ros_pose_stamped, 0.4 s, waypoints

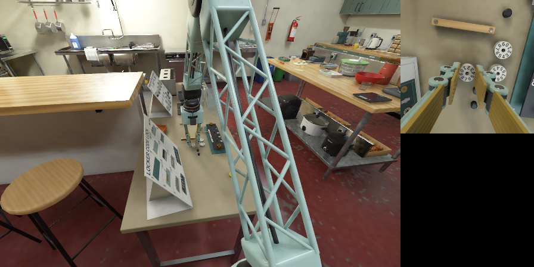R 754 -200 34, -1 0 -100, -38 -92 1, 28. Base. Head -31 36. Camera 55 165 680, 69 -41 -59, -51 -86 0
pose: {position: {x: 0.7544, y: -0.2004, z: 0.0342}, orientation: {x: 0.981, y: -0.196, z: -0.003, w: 0.002}}
gripper: {position: 0.0285}
base: {forward: 0.0000, left: 0.0000, turn_left: 0.000}
head: {pan: -0.538, tilt: 0.628}

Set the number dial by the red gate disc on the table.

pose: {position: {x: 0.7545, y: -0.2015, z: 0.0269}, orientation: {x: 0.981, y: -0.196, z: 0.001, w: 0.002}}
gripper: {position: 0.0000}
base: {forward: 0.0000, left: -0.0001, turn_left: 0.000}
